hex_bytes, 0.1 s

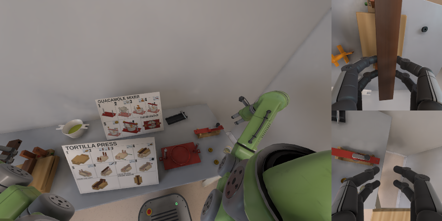R 440 520 419, 9 91 41, 88 -26 39, 29, tips 18 -23 146, 18 23 146, -18 23 146, -18 -24 147. L -765 542 179, -15 99 0, -94 -14 -32, 33, tips 19 24 145, 18 -25 145, -18 -25 145, -18 24 145. Base. Camera 742, 0 74 68, 100 0 0

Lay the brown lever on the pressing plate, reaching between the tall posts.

800800800800800800C408008008008008008008008008008008008008157E7865800800800DB1800800800800800800800800800800800800800800800
